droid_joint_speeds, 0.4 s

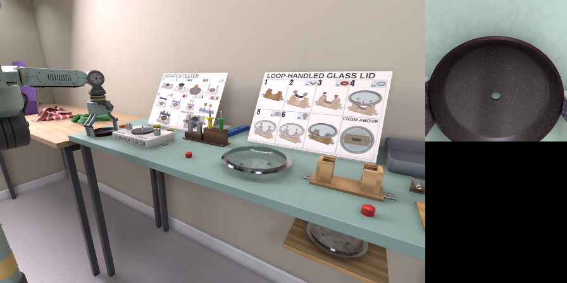R joints -73 108 88 106 72 87 68, 680 155 6, 0 0 -100, 98 -17 0, 115. Torso joints 612. Base. Camera -68 -664 274, 89 33 -31, 34 -94 -2

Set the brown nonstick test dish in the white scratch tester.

[0.04, 0.06, -0.21, -0.04, -0.11, 0.19, -0.37, 0.11, 0.001, 0.000, 0.000, 0.000]
